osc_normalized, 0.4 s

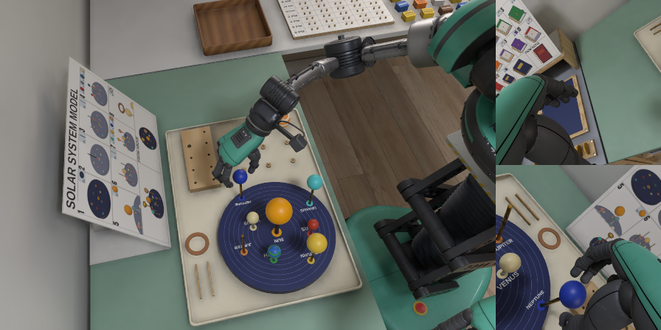R 587 -202 134, 0 0 -100, 99 16 0, 45, tips 14 17 124, 24 77 125, 6 77 125, -10 41 66, -21 39 59. L 404 252 320, 0 -1 -100, -100 -1 0, 96, tips 15 12 123, 21 -106 124, 4 -106 125, -12 -107 122, -28 -104 102. Base. Camera 717 257 911, -17 -52 -84, -94 34 -2

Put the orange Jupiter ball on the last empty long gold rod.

[-0.014, -0.013, 0.191, 0.000, 0.000, 0.000, -0.29, 0.003, -0.055, 0.000, 0.000, 0.056, 0.000, 0.000, 0.054, 0.001, 0.000, 0.000, 0.000, 0.000, 0.000, 0.000, 0.000, 0.000, 0.000, 0.000, 0.000, 0.000, -1.00, 0.000, 0.000, 0.000, 0.000, 0.000, 0.000, 0.000, 0.000, 0.000, 0.000, 0.000, 0.000, 0.000, 0.000, 0.000, 0.000, 0.000, 0.000]
